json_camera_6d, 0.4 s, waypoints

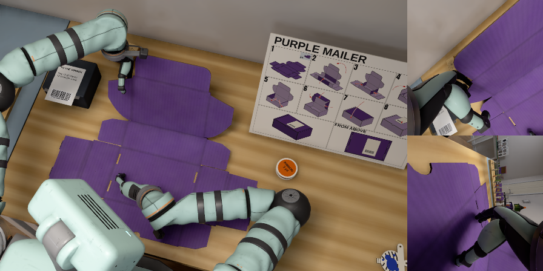R -165 128 1398, 14 -16 98, -96 -27 9, 81, tips 11 -8 103, 18 88 104, 3 90 105. L -197 -124 1364, -4 89 45, -8 45 -89, 39, tips 13 -4 97, 12 -74 97, 5 -37 62. Base. Camera 1346, -1 -39 -92
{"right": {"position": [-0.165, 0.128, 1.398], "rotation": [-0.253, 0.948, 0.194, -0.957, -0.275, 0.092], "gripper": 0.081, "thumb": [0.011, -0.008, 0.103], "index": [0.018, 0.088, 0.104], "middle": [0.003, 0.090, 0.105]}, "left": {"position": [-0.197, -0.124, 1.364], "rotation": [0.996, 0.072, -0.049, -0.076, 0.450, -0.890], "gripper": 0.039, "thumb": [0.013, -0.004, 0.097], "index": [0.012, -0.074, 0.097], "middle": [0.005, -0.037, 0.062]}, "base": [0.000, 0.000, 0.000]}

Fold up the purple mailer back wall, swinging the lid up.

{"right": {"position": [-0.163, 0.130, 1.408], "rotation": [-0.249, 0.950, 0.189, -0.956, -0.273, 0.108], "gripper": 0.070, "thumb": [0.017, -0.006, 0.103], "index": [0.021, 0.074, 0.107], "middle": [0.003, 0.090, 0.105]}, "left": {"position": [-0.197, -0.124, 1.370], "rotation": [0.995, 0.088, -0.052, -0.085, 0.427, -0.900], "gripper": 0.034, "thumb": [0.013, -0.008, 0.093], "index": [0.013, -0.074, 0.098], "middle": [0.005, -0.037, 0.063]}, "base": [0.000, -0.001, 0.000]}
